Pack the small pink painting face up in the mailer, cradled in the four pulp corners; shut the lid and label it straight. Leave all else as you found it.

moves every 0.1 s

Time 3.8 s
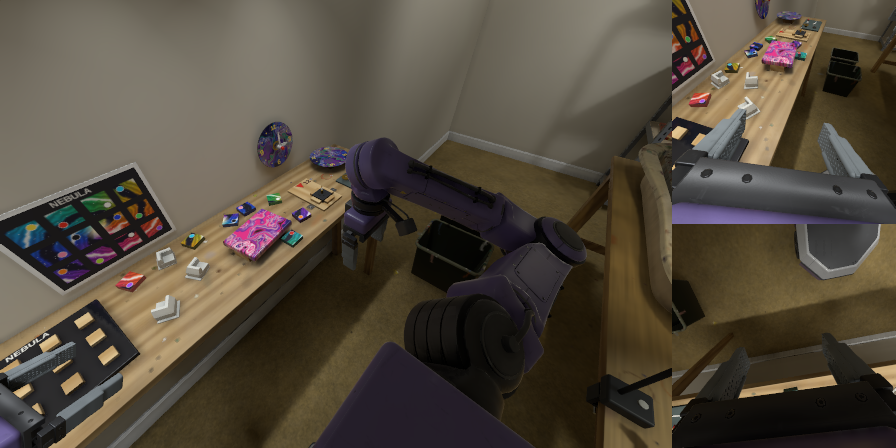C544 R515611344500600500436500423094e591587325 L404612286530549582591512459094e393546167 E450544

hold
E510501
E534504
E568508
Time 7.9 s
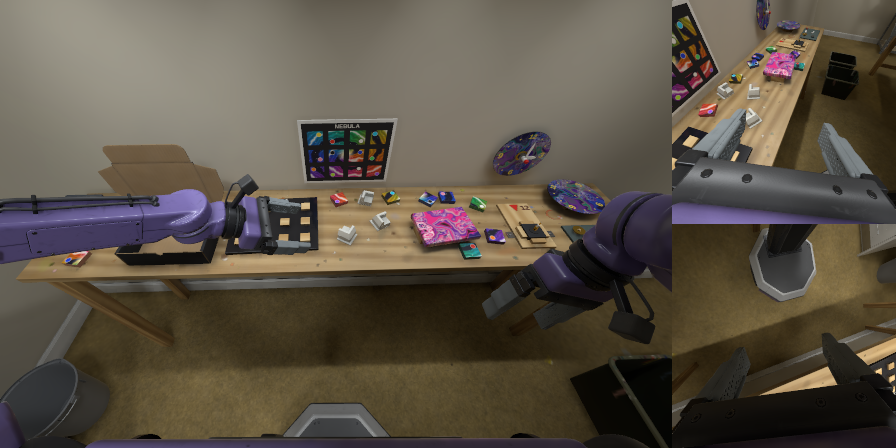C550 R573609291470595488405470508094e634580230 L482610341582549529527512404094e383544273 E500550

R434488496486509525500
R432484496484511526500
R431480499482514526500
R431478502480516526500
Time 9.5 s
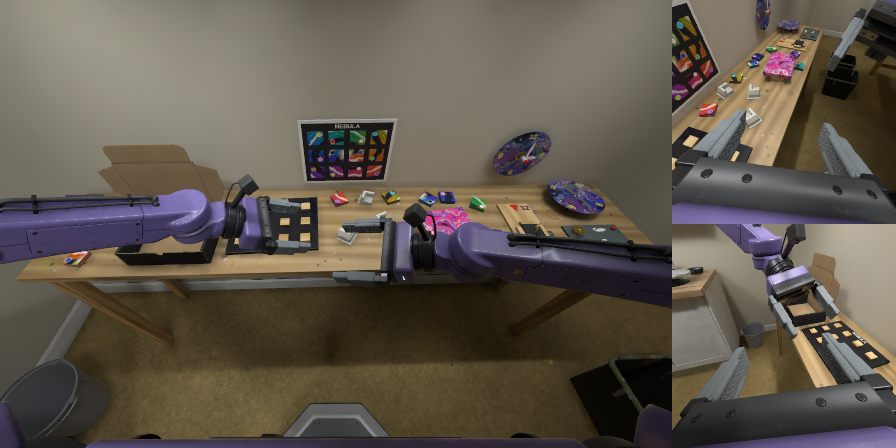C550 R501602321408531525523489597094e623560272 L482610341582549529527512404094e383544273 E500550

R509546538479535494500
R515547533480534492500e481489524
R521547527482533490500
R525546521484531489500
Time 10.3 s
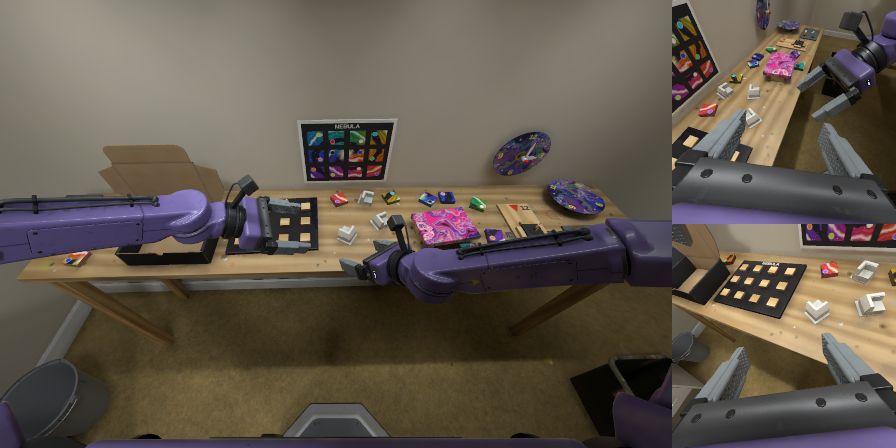C550 R515633338454564561583508555094e610554287 L482610341582549529527512404094e383544273 E500550

R525523501494518491500
R522518500495515492500
R518514499496511493500
R513509499498508495500
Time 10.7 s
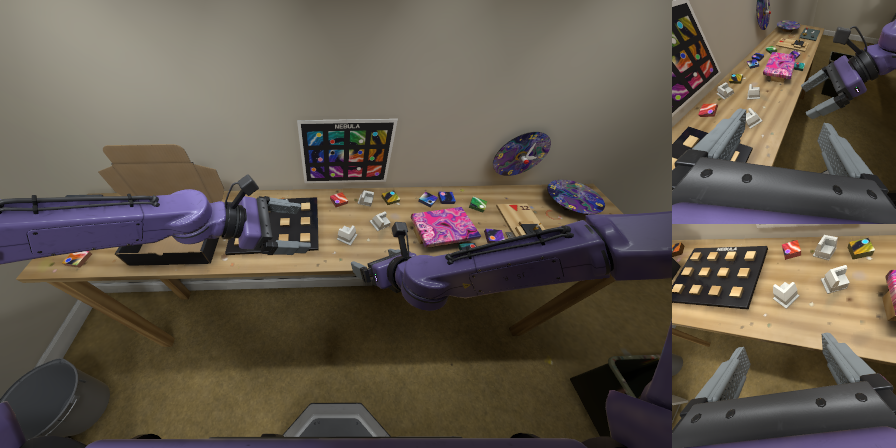C550 R524641339473572564593502537094e606553290 L482610341582549529527512404094e383544273 E500550

R507505499
R503502500
hold
R500500500500500499500
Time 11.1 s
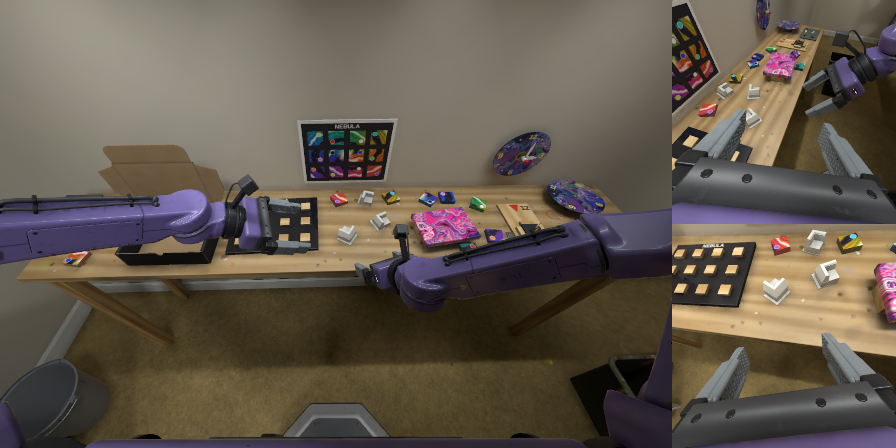C550 R526642338477573565594500533094e605553291 L482610341582549529527512404094e383544273 E500550

hold
hold
hold
L501501501500499500500
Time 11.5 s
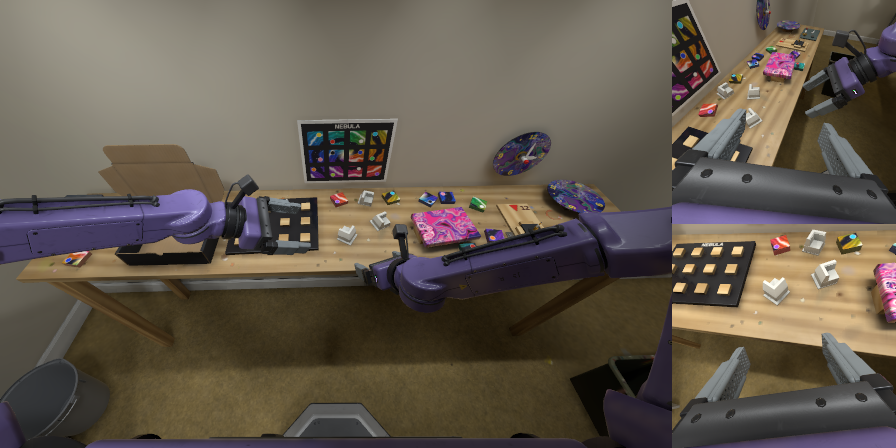C550 R526642338478573565594500533094e605553291 L482610341582549529527512404094e383544273 E500550

L502504503498495500500
L504509506497490500500
L505514509495485500500
L505520511493481500500
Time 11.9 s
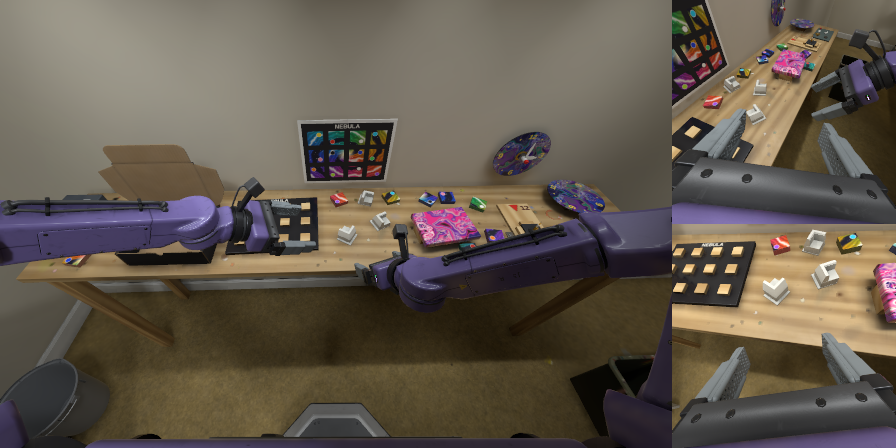C550 R526642338478573565594500533094e605553291 L483613343578551537539508408094e384544275 E500550

L504525511492477500500
L501530509491473501500
L496534505490471503500
L492536500490470504500
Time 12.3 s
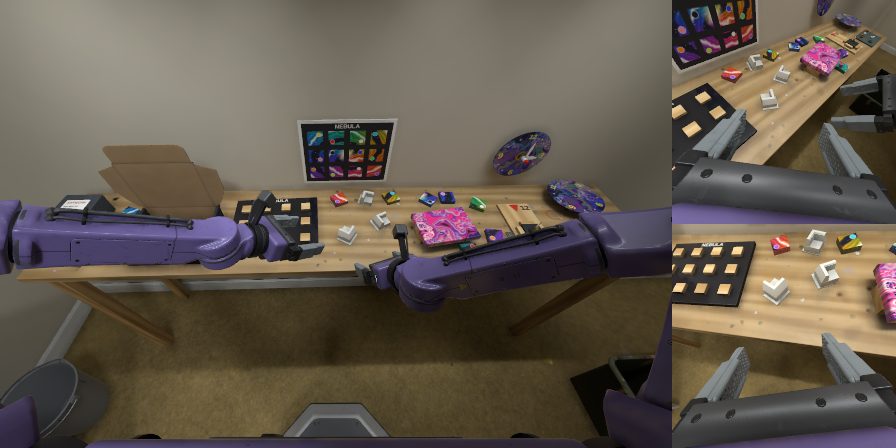C550 R526642338478573565594500533094e605553291 L483624346561557554566499425094e388547281 E500550

L488536495490470505500
L485534490490471506500e513510517
L483531486491474507500e511510515
L483527484492478507500e510510513
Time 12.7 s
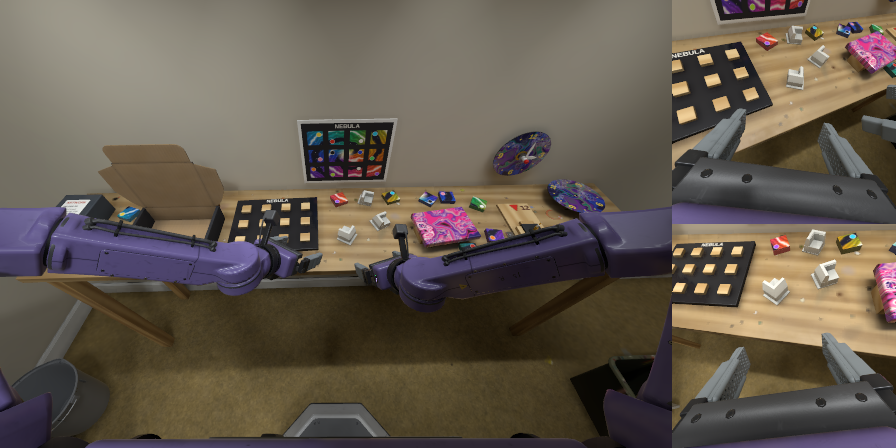C550 R525642338478573565594500533094e605553291 L478636342537568563588497452094e392550287 E500550

L485522484494482506500e508508511
L488516488496486504500
L493510492497491503500
hold
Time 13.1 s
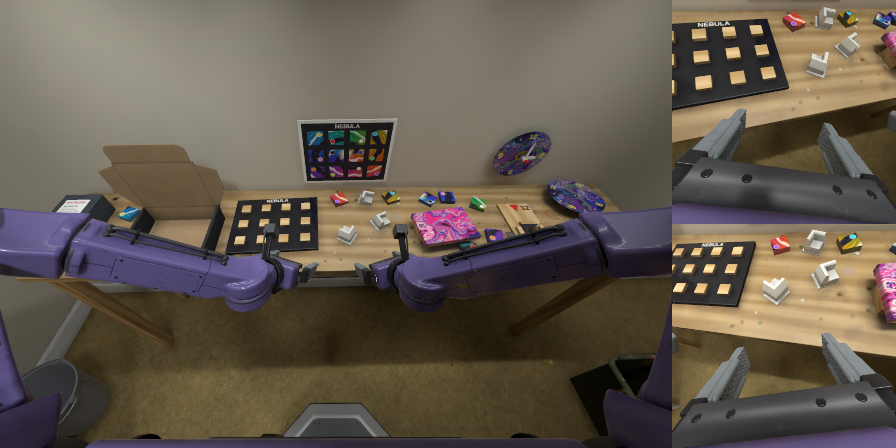C550 R525642338478573565594500533094e605553291 L474642338523573565594500467094e395552290 E500550

L499501499
hold
hold
R503501507499499500464
R506503516498499500500
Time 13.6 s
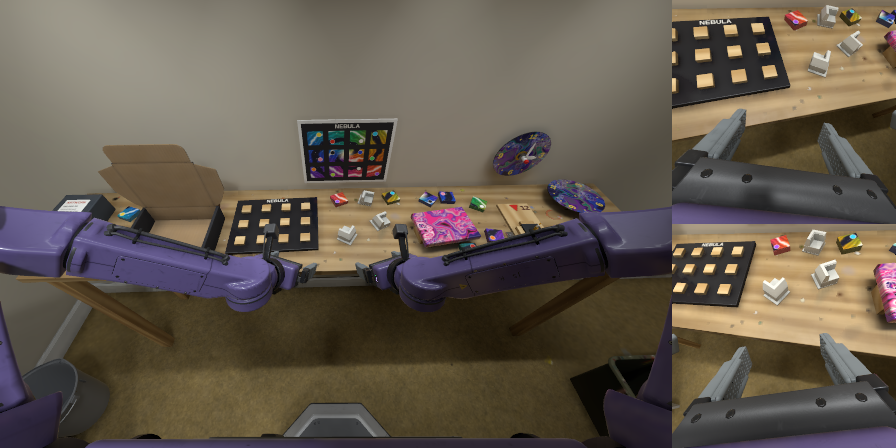C550 R526642339477573564594500533074e605553291 L474642338522573564595500467094e395552290 E500550

R511506531497497499500 L500500500
R515508543497496499500
R519510555496495498500
R522512561495495498500
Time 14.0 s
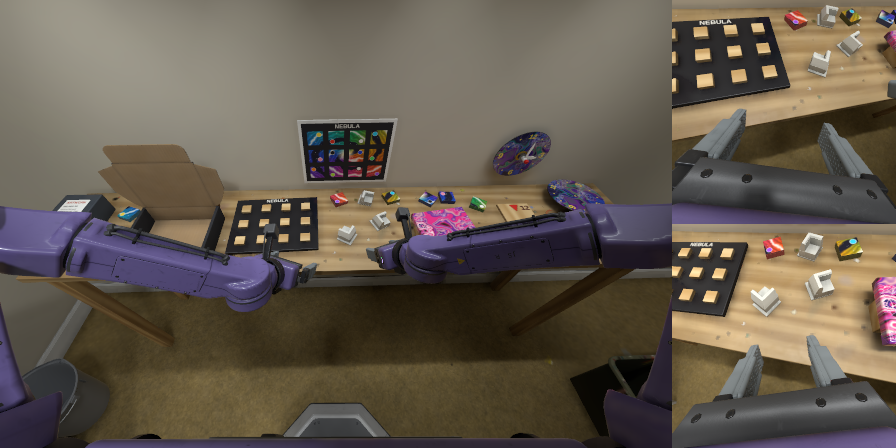C550 R530645353476576560593500537058e605553291 L474642338522573564594500467094e395552290 E500550

R523512563494494498500
R522512562495494498500
R520509557496495498500
R516506550497496498500e471502516
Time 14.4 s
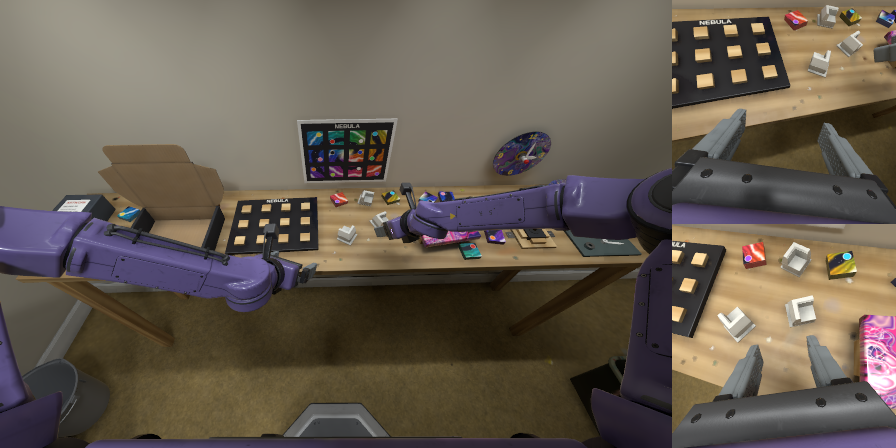C550 R538650374474581553590500544058e594550297 L474642338522573564595500467094e395552290 E500550

R512503537
R508503524499498499500
R506502511499499500500
hold
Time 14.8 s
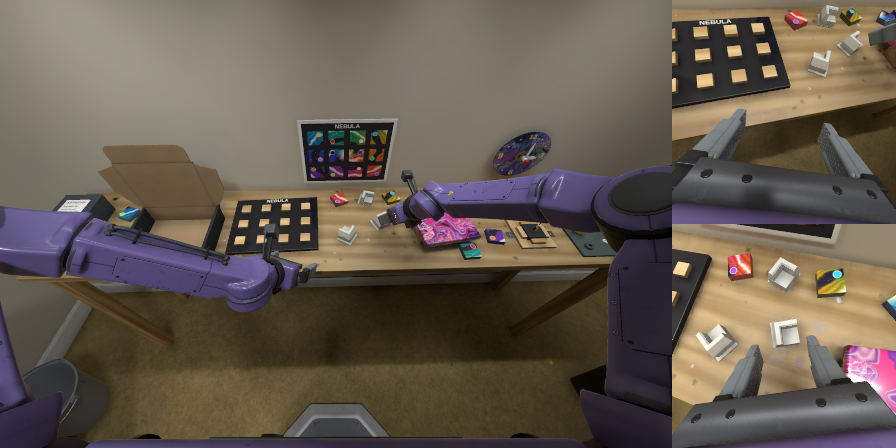C550 R542651385473582551588500547058e591555300 L474642338522573564594500467094e395552290 E500550

R500500500
hold
hold
R499506503
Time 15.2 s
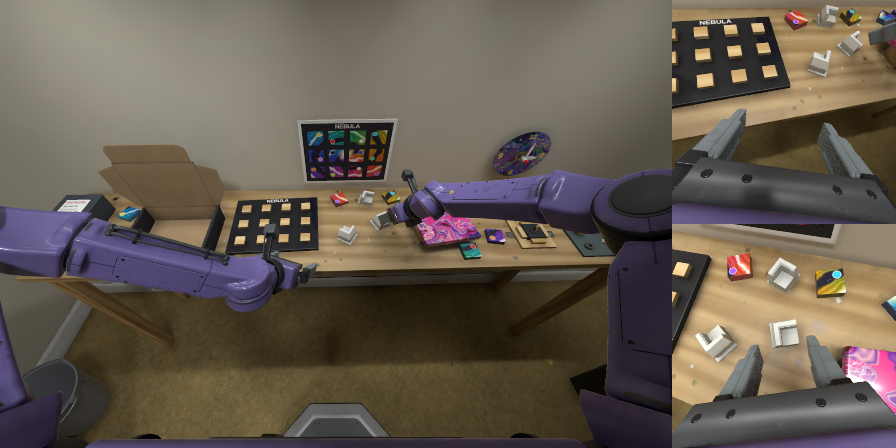C550 R542651385473582551588500547058e592556300 L474642338522573564594500467094e395552290 E500550

R497513507
R494523512
R491529515
R491529515
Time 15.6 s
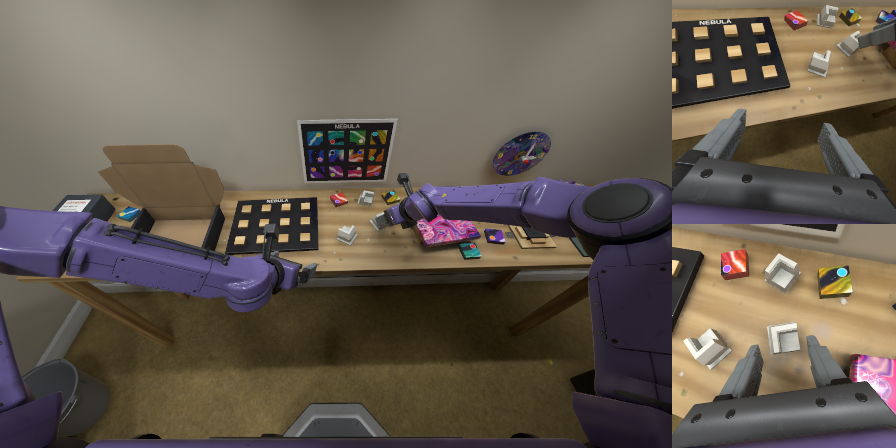C550 R540657389473582550588500547058e589562303 L474642338522573564595500467094e395552290 E500550

R493524513
R495517510
R497512507
R498506505
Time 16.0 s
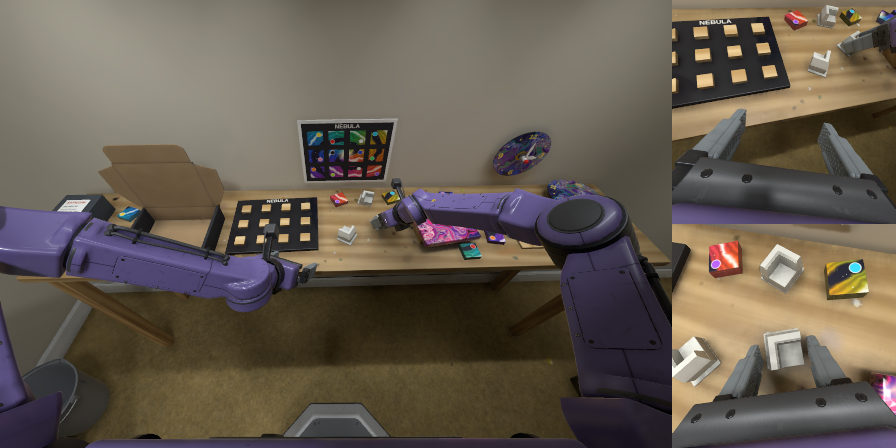C550 R538665393473582550588500547058e585571305 L474642338522573564594500467094e395552290 E500550

R499503502
hold
hold
hold
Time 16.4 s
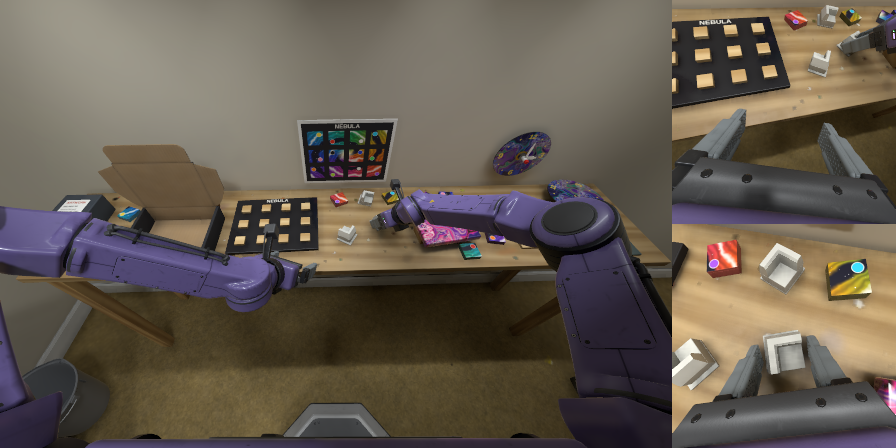C550 R538666393473582551588500547058e584572305 L474642338522573564594500467094e395552290 E500550

R500499500500500500496
hold
R500500500500500500496
hold
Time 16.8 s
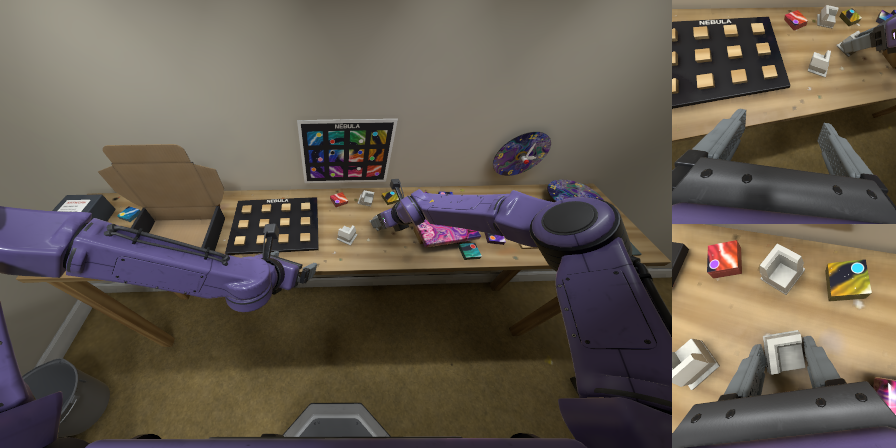C550 R538665393473582551588500547051e584572305 L474642338522573564594500467094e395552290 E500550

R500500500500500500496
hold
R500500500500500500496
hold
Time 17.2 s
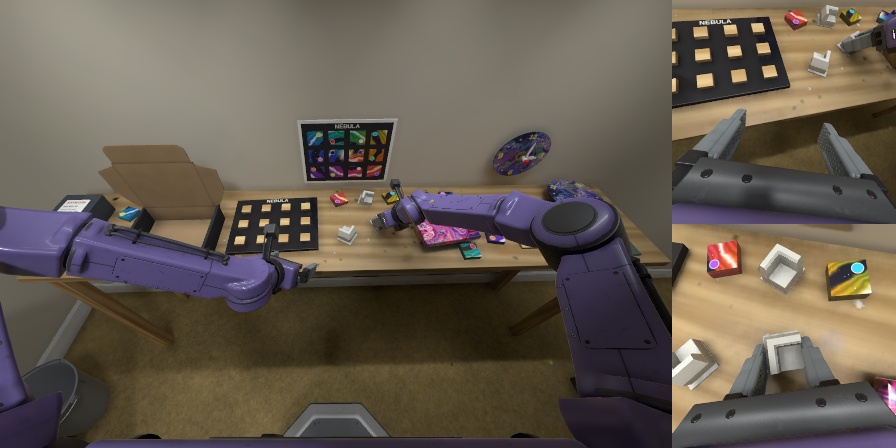C550 R538665393473582551588500547044e584572305 L474642338522573564594500467094e395552290 E500550

R500500500500500500496
hold
R500499500
R500492500
R500483500
R500471500
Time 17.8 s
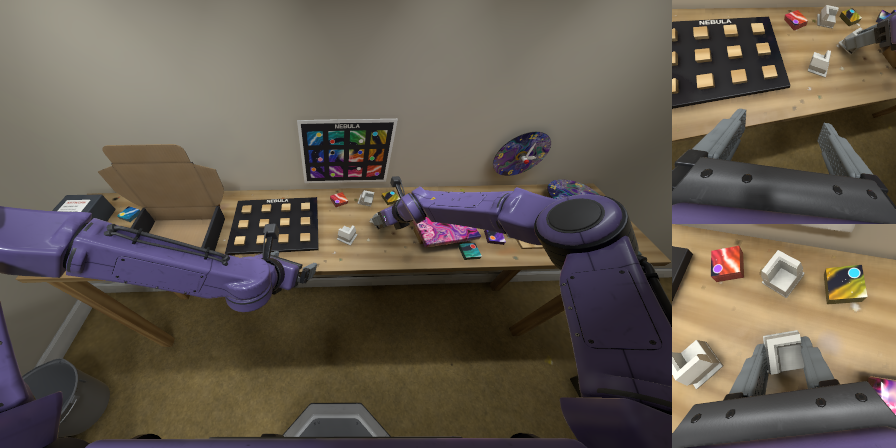C550 R538662393473582551589500547043e585570305 L474642338522573564594500467094e395552290 E500550

R500464500
R500467500
R500477499
R500489499
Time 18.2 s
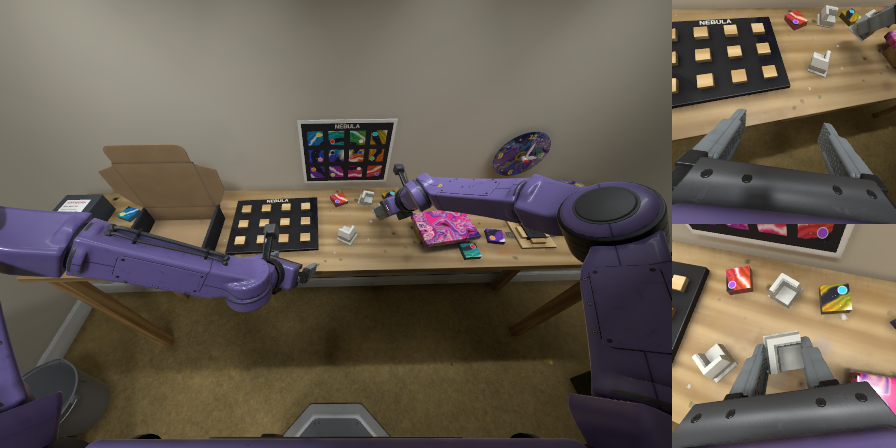C550 R538651393473582551589500547043e588563303 L474642338522573564594500467094e395552291 E500550

R500495500
hold
hold
hold
R492498497500498500500
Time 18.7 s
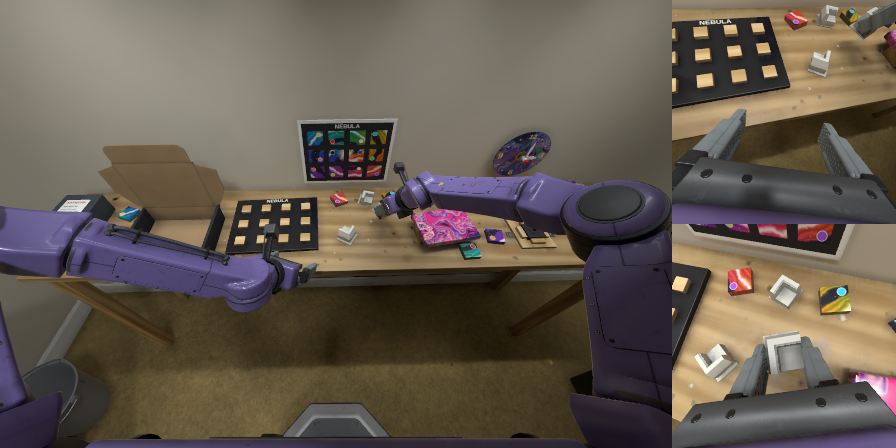C550 R538651393473582551588500547043e588563303 L474642338522573564594500467094e395552290 E500550

R482497493500496500500e492493502
R466493487500493500500
R453490482500490500500
R442488477500487500500
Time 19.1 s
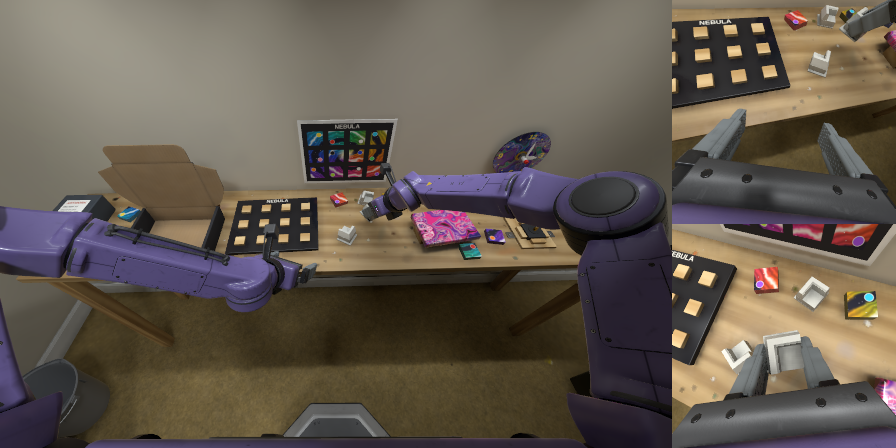C550 R525648389469582548584500555043e584560304 L474642338522573564594500467094e395552290 E500550

R435487474500486500500
R432487473500485500500
R431486473500485500500
R431486472500484500500
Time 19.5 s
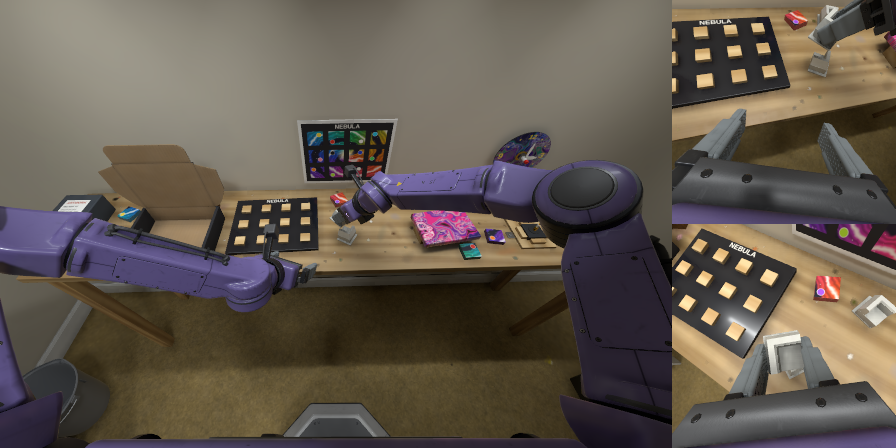C550 R501644379461582541572500569043e576557305 L474642338522573564595500467094e395552290 E500550

R433486473500485500500
R439487475500486500500e472499503
R448489479500488501500e475500502
R462492484500491501500
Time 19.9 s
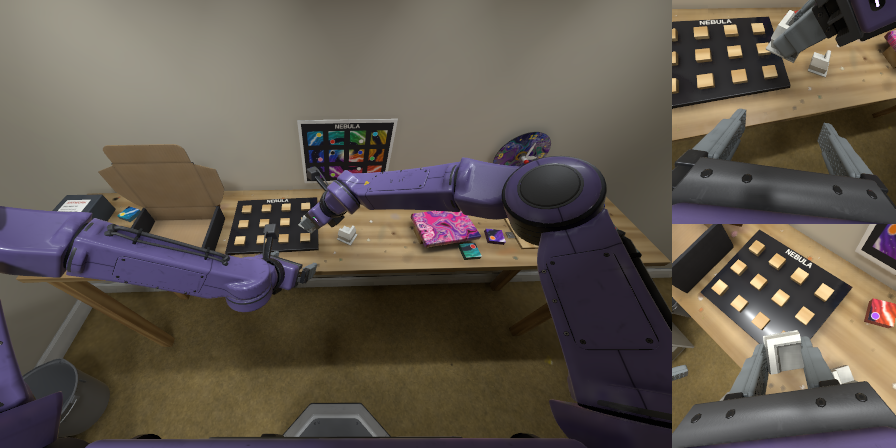C550 R480639371454582534560500580043e566556307 L474642338522573564595500467094e395552290 E500550

R476495490500495501500
R488497495
R496499498500499500500
hold
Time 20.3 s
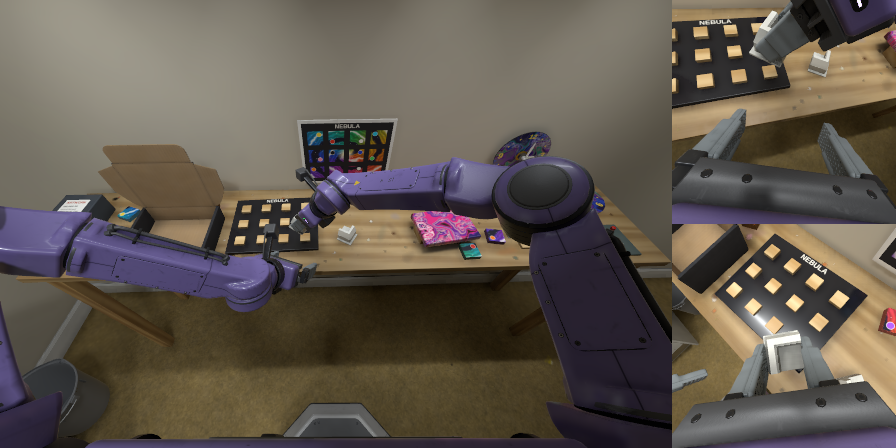C550 R475638369453582533557500582043e563557307 L474642338522573564594500467094e395552290 E500550

hold
hold
B500500503
B501500510
B501500522
